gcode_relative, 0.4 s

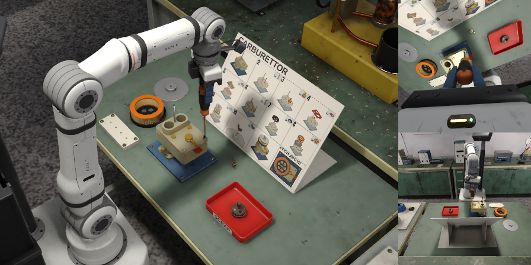R 461 41 279, -1 0 -100, -29 -96 0, 31. Base. Camera -184 -829 1292, 40 55 -73, 81 -58 0

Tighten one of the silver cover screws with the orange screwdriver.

G91 G1 X-1.6 Y-1.2 Z-0.1 A-0.2 B-0.2 C-49.5 S0.0
